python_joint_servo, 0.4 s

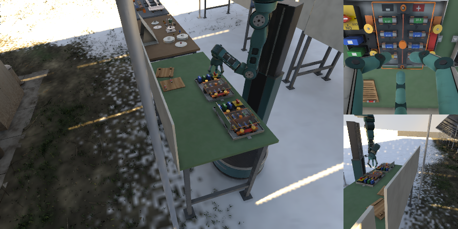R joints 64 -7 130 -42 -108 -120, 126 -254 1011, 0 -1 -100, 79 61 -1, 39, tips 0 -28 152, 24 14 152, -24 14 152. Torso joints 834. Base. Camera 1153 652 1890, -39 -61 -69, -79 61 -9
arm.servo_j([1.115, -0.121, 2.277, -0.729, -1.881, -2.100])
arm.gripper.move(0.039)
arm.move_thumb(0.000, -0.028, 0.152)
arm.move_index(0.024, 0.014, 0.152)
arm.move_middle(-0.024, 0.014, 0.152)
torso.move(0.834)
base.move(0.000, 0.000, 0.000)

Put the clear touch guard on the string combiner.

arm.servo_j([1.108, -0.119, 2.319, -0.742, -1.923, -2.132])
arm.move_middle(-0.024, 0.014, 0.153)
